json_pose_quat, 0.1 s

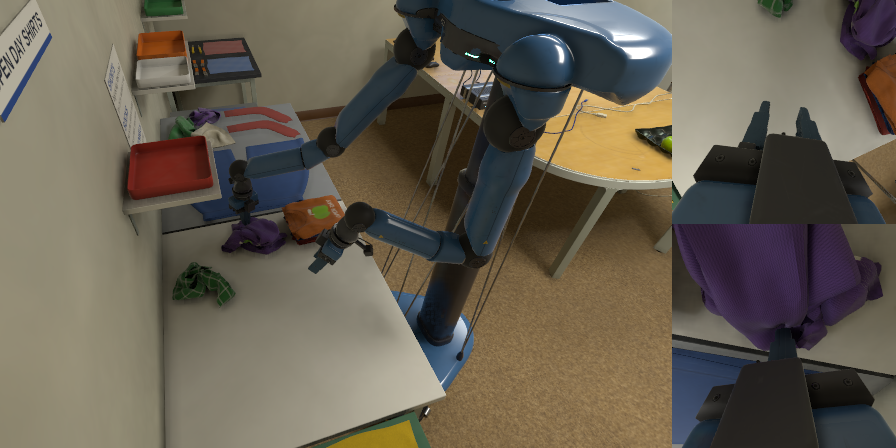R 599 -343 33, 5 1 -100, 89 46 5, 0. L 444 60 190, 42 -25 -87, -56 -83 -3, 40. Base. Camera 652 769 1023, -25 -69 -68, -95 32 3
{"right": {"position": [0.599, -0.343, 0.033], "rotation": [0.019, 0.520, 0.854, 0.016], "gripper": 0.000}, "left": {"position": [0.444, 0.060, 0.190], "rotation": [0.060, 0.923, -0.289, 0.245], "gripper": 0.040}, "base": [0.000, 0.000, 0.000]}

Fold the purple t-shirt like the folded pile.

{"right": {"position": [0.599, -0.342, 0.039], "rotation": [0.022, 0.520, 0.854, 0.013], "gripper": 0.034}}
